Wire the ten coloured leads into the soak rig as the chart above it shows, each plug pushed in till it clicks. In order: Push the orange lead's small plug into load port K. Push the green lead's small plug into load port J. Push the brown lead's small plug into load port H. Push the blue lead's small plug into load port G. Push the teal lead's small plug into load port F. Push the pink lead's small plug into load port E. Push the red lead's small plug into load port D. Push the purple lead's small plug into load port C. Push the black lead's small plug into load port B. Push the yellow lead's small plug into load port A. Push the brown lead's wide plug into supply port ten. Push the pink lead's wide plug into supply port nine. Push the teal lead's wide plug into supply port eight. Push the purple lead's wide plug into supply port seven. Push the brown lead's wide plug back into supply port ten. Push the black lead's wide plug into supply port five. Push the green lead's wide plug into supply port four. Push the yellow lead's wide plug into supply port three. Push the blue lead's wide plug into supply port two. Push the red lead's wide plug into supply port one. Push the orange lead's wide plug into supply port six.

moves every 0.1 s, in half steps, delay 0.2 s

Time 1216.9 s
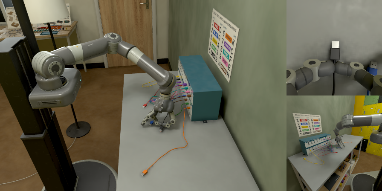C534 R518719495490597480407498537000t500489659i530610668m500509661r470610668e451619565

R501478504t500506496i500498501m500491495r500498501
R503476505494500501500i500497502m500490495r500497502
R503478505491500504500t500507496i500496503m500489494r500496502
R501486504493500504500i500495503r500495503
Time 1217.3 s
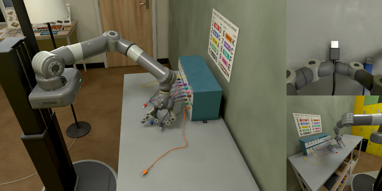C534 R518715496490597479407499537000t500489659i530608669m500509661r470608669e450616566

R500496502t500508495i500494503m500488493r500494503
Rm500487493r500494503
Ri500495502m500487492r500494503
Ri500495502r500495503
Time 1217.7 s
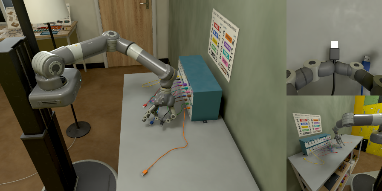C534 R519712497489596475407499537000t500489659i530602673m500509661r470602673e449616567

Ri500496502m500488493
Rt500505497i500501500m500492496r500501500
Ri500507497m500493496r500507496
Ri500510495r500510494
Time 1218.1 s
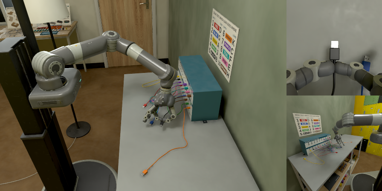C534 R519712497489596475407499537000t500489659i530597675m500509661r470597676e449616567

R500496500m500492496
R503484505496494501500t500506496i500504498m500491495r500504498
R505468513493488504500i500499500m500490495r500500501
R507452523489482504500t500507496m500490494r500497502
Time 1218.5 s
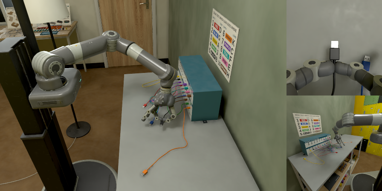C534 R519712497489596475407499536000t500489659i530606670m500509661r470606670e449616567

R508442529487478505500i500496502m500489494
R510438535484472503500t500508495i500497502m500488493r500498501
R508440539482468504500i500496502r500497501
R506446540484468503500m500487492
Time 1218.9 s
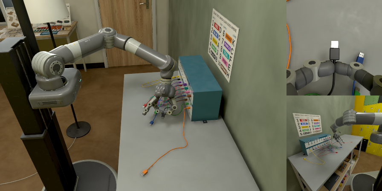C534 R521700502491593465402498522000t500489659i530604672m500509661r470604672e444612571

R506452540486468501500t500509494i500499501m500486492
R505460540488468501500t500507496i500502499m500489494r500501499
R503464540488466501500t500505497i500506497m500493496r500506497e446500532
R503468540487466499500i500509495r500509495e445498530
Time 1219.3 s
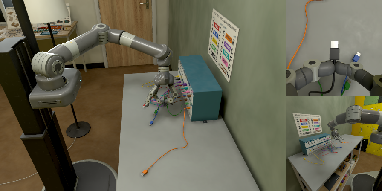C534 R522689511500588453400498496000t500489659i530601673m500509661r470601673e434608579

R503472540489466498500i500510494r500510494e445496528
R503474542489466498500i500507495m500492496r500507495e450490523
R503478542489466496500m500491495e447490522
R503480544491466496500t500506496r500502499e449492519
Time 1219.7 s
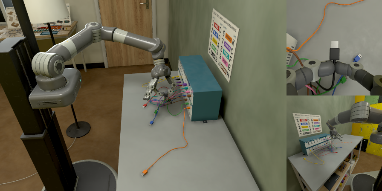C534 R523681520514584448405498470000t500489659i530611668m500509661r470611668e422607585

R503482544491466496500t500507496m500490495r500500501e450492517
R505486544493466495500i500499501m500489494r500499501e452490514
R506488546493464495500t500508495r500497502e450494515
R506492548493464495500i500498502m500488493r500498501e452492512
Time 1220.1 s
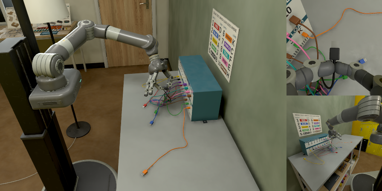C534 R525677530531580448416497446000t500489659i530613666m500509661r470614666e411605589

R504494548495466495500t500507496m500490495r500499501e457482507
R506496548494466493500t500504497i500500499m500493497r500501499
R509498549494464493500i500502498r500503498
R509500553497464495500i500504497
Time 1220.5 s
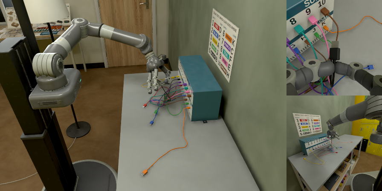C534 R526675541547576455433496425000t500489659i530611667m500509661r470611667e401602592

R512502555497466495500t500505497r500503498
R517506560497464495500i500503498r500502498
R520510565497464495500r500502498
R528516564499466494500
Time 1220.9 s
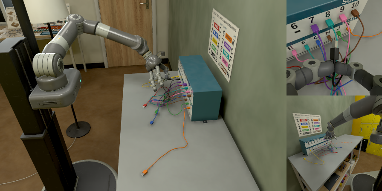C534 R529676553561572467456496410000t500488659i530615665m500509661r470614665e395596592

R534524562499466496500m500493496r500501500
R536528552497472497500t500506496i500499501m500492495r500499501
R535528538497478497500i500498502m500491495r500498502
R530524526500482498500t500507496i500497502m500490495
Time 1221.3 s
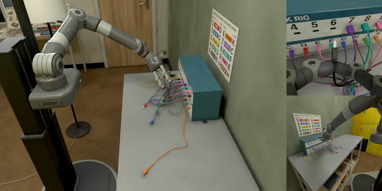C534 R536680567570570482480494402000t500488659i530616664m500509661r470617664e399588589

R524518515502488498500i500497502m500490494r500497502
R513510505502494498500t500508495i500497502m500489494r500499501
Rm500488493r500499501
Rt500509495i500497502r500498501
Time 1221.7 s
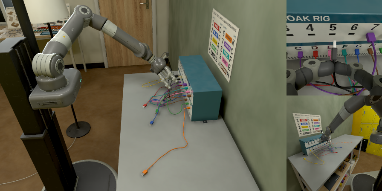C534 R542685572573568489491493401000t500488659i530613666m500509661r470613666e409583584

Rt500509494i500495503m500487492r500499501
Ri500492505m500487493r500497502
Ri500492505r500494504
R493494497500502502500t500507496i500492505m500490495r500495503
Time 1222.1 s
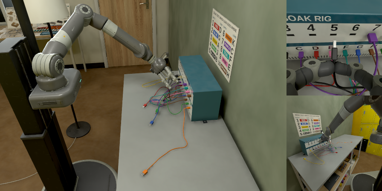C534 R542685573573568489492493401000t500489659i530609669m500509661r470613667e411581583

R484484493501506504500t500506497i500493504m500492496r500495503
R472476484503512505500t500505497m500493497r500496503
R463470469503518505500t500504497i500499500m500494497
R459468454503526505500i500503498m500495497r500501499
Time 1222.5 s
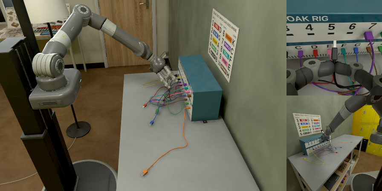C534 R540683571571569488489494401000t500488659i530599675m500509661r470606671e408582584

R462470437504532507500i500505497r500507495
R467476431504536507500i500506497r500508494
R477484431502536508500r500510493
R482492434502536508500i500503498
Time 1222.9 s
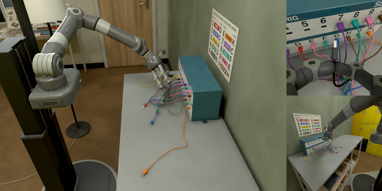C534 R531676560564573476469497405000t500488659i530602673m500509661r470605672e397586588

R486496437503538505500
R489498441503538505500
R492502444504536507500i500502499m500495498r500505496
R494504446504536507500i500503498r500505496
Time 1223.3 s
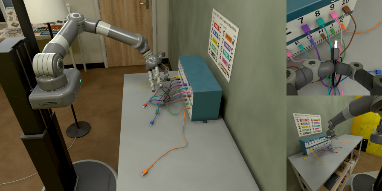C534 R527674546552577462444497417000t500488659i530605671m500509661r470610669e397594591

R495506450506536507500i500503498r500506496
R494510452506536507500i500503498
R496510452507536505500
R496514452507536505500
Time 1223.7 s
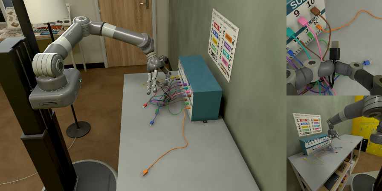C534 R525676534536581453424497436000t500488659i530608669m500509661r470613667e405599590

R496518454507534505500
R497520456509534504500
R497522456509536504500
R499526457509536502500
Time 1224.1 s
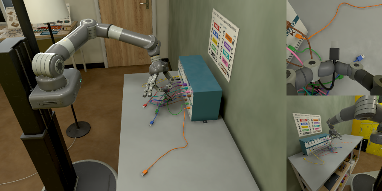C534 R523679524521584450409498459000t500488659i530609668m500509661r470616665e415602588

R499530459509534502500
R497532460509534502500
R497534460508534500500
R495536460508534500500
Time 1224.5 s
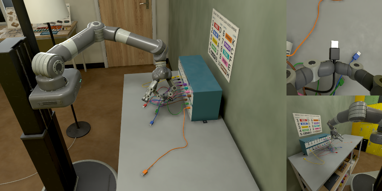C534 R523685515505588453401498485000t500488659i530609668m500509661r470616664e427606583

R496540462510534500500
R496546462510536500500
R496556464510536498500
R495564468510532498500
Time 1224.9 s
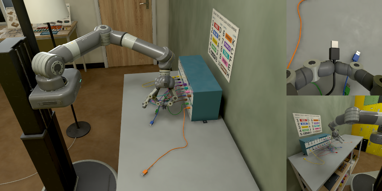C534 R521694506493591459401498512000t500488659i530609668m500509661r470616664e437610576

R495572475508528500500
R496570480506522499500
R495564485506514499500
R496550489504506499500
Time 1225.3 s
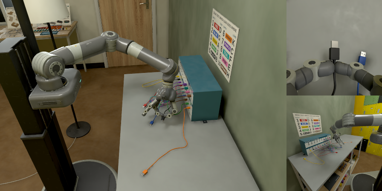C534 R520709500484593467407497536000t500488659i530609668m500509661r470616664e447617569

R496538493502502498500
R499528496500502498500
R500518498
R500510498t500502498i500502499m500496498r500501499e498512500
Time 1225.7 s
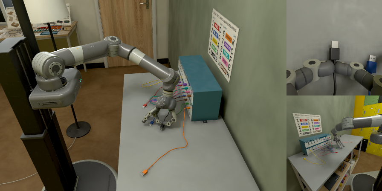C534 R519720498483594470409497541000t500488659i530609668m500509661r470616664e450623566

R498506498t500497499i500508495m500502499r500502499e500510500
R498506498t500491499i500512491m500509499r500506495e497504503
Rt500490499i500512491m500511499r500506495e498504502
Rt500491500m500509500r500505495
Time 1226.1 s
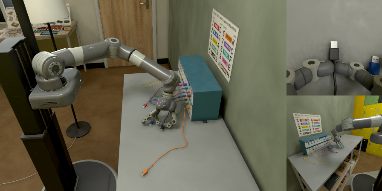C534 R519722497483594470409496541000t500487658i530615665m500510661r470619662e450626565

Rt500495500r500504496
hold
Rr500504496
hold
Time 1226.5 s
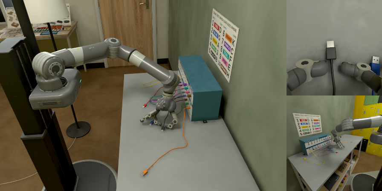C534 R519722497483594470409497541019t500478658i530624657m500520660r470622659e450626565

Rr500504495
Rr500505495
hold
R500498500502498500500t500499500m500501500r500505494
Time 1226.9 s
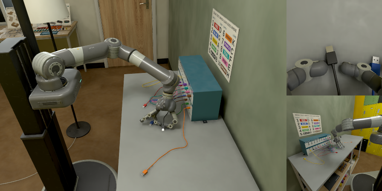C534 R519722497483594470409497541020t500477658i530624657m500521660r470623659e450626566

R500496498509490496500r500503497
R499494494517482492500m500501500r500502498
R498494490521480491500r500502498
R498492490521480493500r500502498
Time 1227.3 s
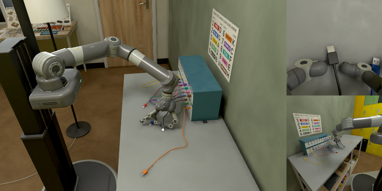C534 R519722497487596474407497536021t500476658i530624657m500521660r470623659e450624566

R498494492519480494500r500504496
R499494494515484495500r500504496
R499496496511490496500r500503497
R502496498507494496500
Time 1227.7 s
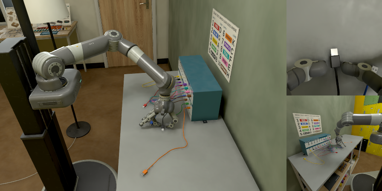C534 R519721496495599487402497520022t500476658i530624657m500522660r470622659e452614563

hold
hold
hold
R500500500r500503497
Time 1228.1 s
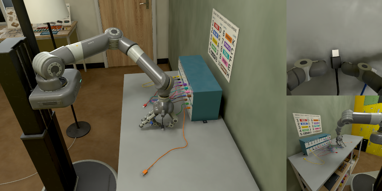C534 R519720495497600491401498516022t500476658i530624657m500522660r470621660e454610561

hold
hold
R498502502494494499500r500503497
R497502505487490497500
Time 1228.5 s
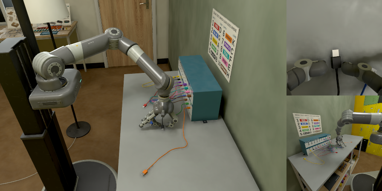C534 R519720495497600491401498517022t500476658i530624657m500522660r470620661e454610561

R495502507485490495500
R495502505485492497500r500503497e470530533
R498502500489496498500
Rr500503497
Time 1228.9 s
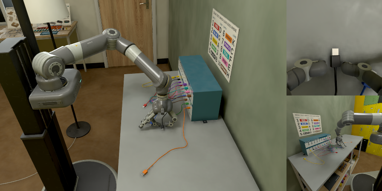C534 R518720496500598482401502510022t500476658i530624657m500522660r470619662e450612566

Rr500503497
Rt500504500m500495499r500507494
Rt500505500m500495500r500507494
Rm500495500
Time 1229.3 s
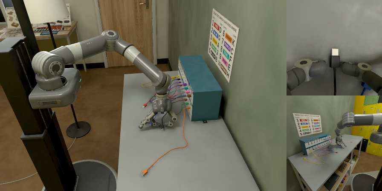C534 R518721496501598479400503509022t500476658i530624657m500522660r470618663e447616569

Rt500504500m500495500
Rt500503500m500495500
Rt500498500m500499500
Rt500501498i500498501m500495497r500499501
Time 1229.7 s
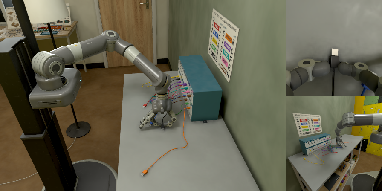C534 R518721496501598479400503509012t500481658i530624657m500516661r470625657e447616569

Rt500505496i500495504m500490494r500495504
Rt500508496i500493506m500487493r500491508
R500498500i500492506
R500494500t500509496i500492506m500486493r500492506
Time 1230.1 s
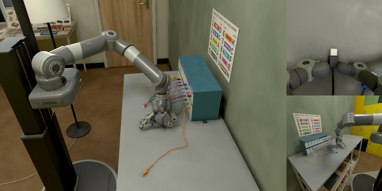C534 R518721496501598479400503509011t500480658i530621660m500515660r470621660e447616569

R500490500t500509495i500492506r500492506
R500488500i500492505r500492506
R500484500i500492505r500492505
R500484500i500492505r500495503
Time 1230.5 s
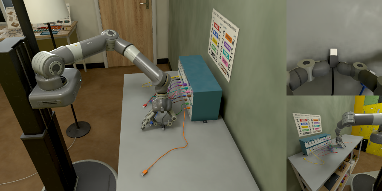C534 R518719496501598479400503509011t500480658i530612667m500514660r470612667e447615569

R500490500i500492505
Ri500492504r500496502
hold
Ri500496502r500495502
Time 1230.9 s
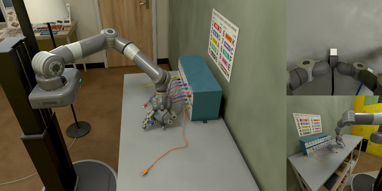C534 R518717496501598479400503509011t500480658i530602673m500514660r470606671e447613569

R500496500i500497501r500496502
R501482504497498503500i500497501r500495502
R504464511491496504500m500487493r500495502
R507446521487494505500
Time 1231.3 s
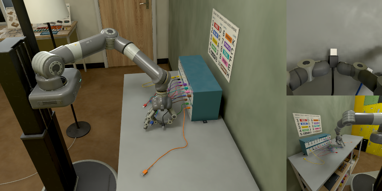C534 R518716496501598479400502509011t500480658i530596676m500514660r470600674e447613569

R508434527483490506500
R510424537479484507500
R512420545477478507500
R511426551477474505500
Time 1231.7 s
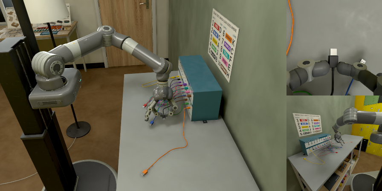C534 R520703501499595468400499502011t500480658i530594676m500514660r470596676e442610573

R507436554478470503500
R506446554480468500500
R506456554482468500500
R506464554484466499500
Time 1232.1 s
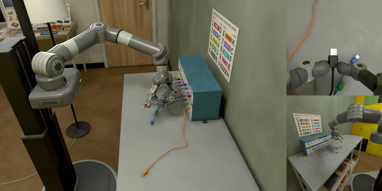C534 R522687512505588453402496481011t500480658i530594676m500514660r470596676e431607581

R507468554485466497500
R506472556487466497500
R506478556489466496500
R508484556489466496500t500510495m500487493r500499501
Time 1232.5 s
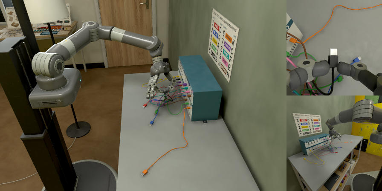C534 R524679524520582446410493457010t500480658i530594676m500514660r470596676e418606587

R507488554489464496500e448510517
R508492556491464496500e450508515
R508494558492464493500e453496510
R511498559492464493500e459496509
